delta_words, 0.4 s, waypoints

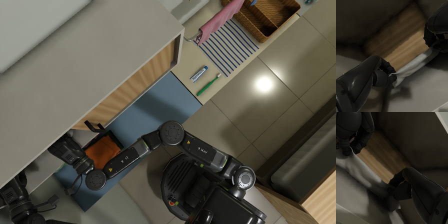R -400 783 20, -53 49 69, -42 -86 30, 0, tips 16 42 123, 21 56 126, 4 54 126, -13 49 122, -27 51 109. L -521 783 -89, -36 75 56, 40 67 -63, 0, tips 17 -43 124, 21 -58 126, 4 -52 125, -12 -48 122, -27 -50 109. Base. Camera 1179, 0 99 12, 100 0 0

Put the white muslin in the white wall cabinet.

R right 11 down 14 near 11 tipnear 2 ccw 2 tipright 1t500510496i499491497m500496498r500500500l500500500 L right 11 down 14 near 11 tipaway 1t499489496i499510497m500503498r500499500l500499500 B500500500
